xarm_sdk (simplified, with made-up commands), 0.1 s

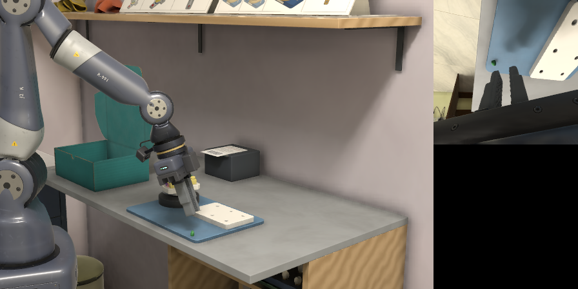R 409 -121 62, 28 -17 -95, 60 80 3, 14. Camera 72 -1333 480, 30 93 -22, 95 -31 0
arm.set_servo_cartesian([409.0, -121.3, 62.2, 178.2, 19.0, 142.2])
arm.set_gripper_position(108)

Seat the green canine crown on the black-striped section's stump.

arm.set_servo_cartesian([404.4, -137.8, 44.7, 179.8, 22.7, 144.3])
